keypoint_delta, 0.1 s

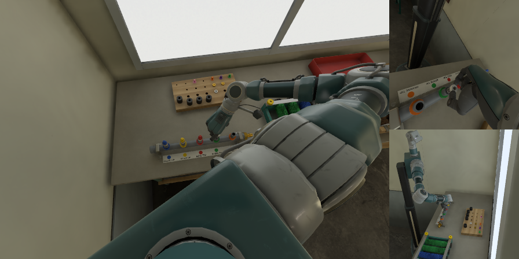R 100 642 259, 0 100 -1, -67 -1 -74, 7, tips 18 31 107, 18 61 108, 7 45 64, -10 42 58, -22 41 53. Base. Head -34 66. Camera 755, 0 91 41, 100 0 0

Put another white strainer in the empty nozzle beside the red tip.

R500506500496500495505501506t500503499i501496498m500499501r500500500l500500500 B500500500
